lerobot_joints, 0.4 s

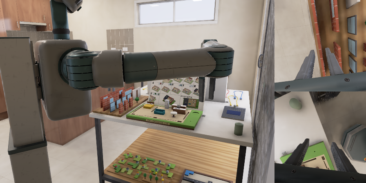R joints 92 28 -85 79 -90 96 -43, 704 -169 178, 0 0 -100, -100 -7 0, 66. L joints 84 83 -87 105 -91 87 55, 481 570 103, 0 0 -100, 55 -83 1, 32. Torso joints 687. Base. Camera -97 -874 478, 47 85 -25, 87 -49 -2
{"right_j1.pos": 92.0, "right_j2.pos": 27.6, "right_j3.pos": -85.2, "right_j4.pos": 78.5, "right_j5.pos": -89.5, "right_j6.pos": 96.1, "right_j7.pos": -42.8, "right_grip.pos": 51, "left_j1.pos": 84.3, "left_j2.pos": 83.5, "left_j3.pos": -87.3, "left_j4.pos": 104.8, "left_j5.pos": -91.4, "left_j6.pos": 86.9, "left_j7.pos": 55.0, "left_grip.pos": 25, "t1.pos": 686.7, "forward.pos": 0.0, "left.pos": 0.0, "turn_left.pos": 0.0}

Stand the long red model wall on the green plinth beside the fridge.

{"right_j1.pos": 92.0, "right_j2.pos": 27.6, "right_j3.pos": -85.2, "right_j4.pos": 78.5, "right_j5.pos": -89.5, "right_j6.pos": 96.1, "right_j7.pos": -42.7, "right_grip.pos": 51, "left_j1.pos": 81.4, "left_j2.pos": 83.1, "left_j3.pos": -88.6, "left_j4.pos": 104.5, "left_j5.pos": -92.8, "left_j6.pos": 82.9, "left_j7.pos": 55.1, "left_grip.pos": 25, "t1.pos": 686.7, "forward.pos": -0.1, "left.pos": 0.0, "turn_left.pos": 0.0}
